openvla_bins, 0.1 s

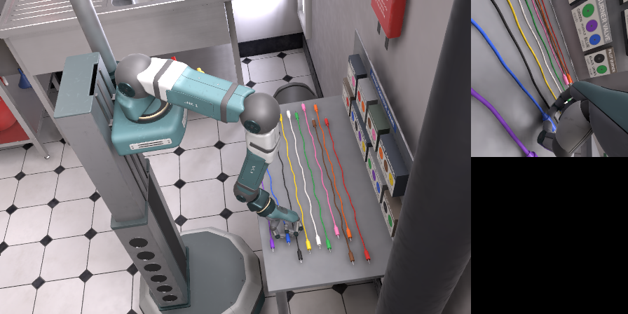R 169 262 1529, 13 90 42, 99 -13 -1, 2, tips 18 34 106, 18 58 107, 6 44 63. Camera 1359, -13 -63 -76

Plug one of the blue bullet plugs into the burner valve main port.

129 128 130 128 129 126 0 128 127 128 128 129 129 128 128 128
